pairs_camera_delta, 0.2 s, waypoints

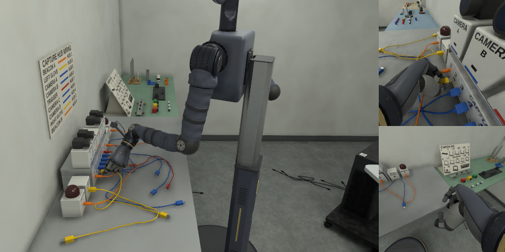R 57 -193 1798, -38 92 -3, -76 -29 58, 17, tips 17 24 106, 17 69 108, 6 43 74, -10 40 66, -21 39 60. L -375 199 1344, -65 72 24, -10 -40 91, 0, tips 16 -36 124, 16 -61 125, 5 -40 64, -9 -38 59, -20 -38 54. Base. Camera 776, 5 -92 -40

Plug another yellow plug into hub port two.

R: position x=-1 y=+0 z=+0 grip=+1 thumb thumb_x=+0 thumb_y=+0 thumb_z=+0 index index_x=-1 index_y=+0 index_z=+0 middle middle_x=+0 middle_y=+0 middle_z=-1 ring ring_x=+1 ring_y=+0 ring_z=-1 little little_x=+1 little_y=+0 little_z=-2 | L: position x=-9 y=-1 z=+0 rotation rx=+0.0 ry=-0.8 rz=+0.1 thumb thumb_x=+5 thumb_y=-40 thumb_z=-23 index index_x=+8 index_y=+38 index_z=-23 middle middle_x=+0 middle_y=+0 middle_z=+0 ring ring_x=+0 ring_y=+0 ring_z=+0 little little_x=+1 little_y=+0 little_z=+0 | base forward=+0 left=+0 turn_left=+0.0
